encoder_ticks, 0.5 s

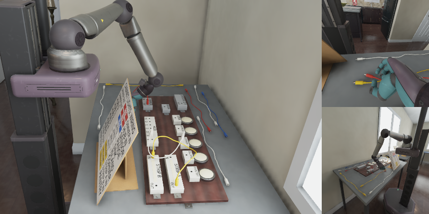R joints -59 82 -26 86 -126 -74 38, 250 219 836, -23 -47 -85, -89 45 -1, 8, tips 17 30 106, 18 64 107, 7 43 74, -10 40 66, -21 39 59. Torso joints 853. Base. Camera 259 -981 1510, 12 88 -46, 99 -11 6
1375,2985,1751,3029,616,1206,2478,8,17,30,106,18,64,107,7,43,74,-10,40,66,-21,39,59,853,0,0,2048

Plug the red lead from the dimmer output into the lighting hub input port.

1372,2994,1752,3015,603,1194,2475,9,18,30,106,18,64,107,7,43,73,-10,41,65,-21,40,60,853,0,0,2048
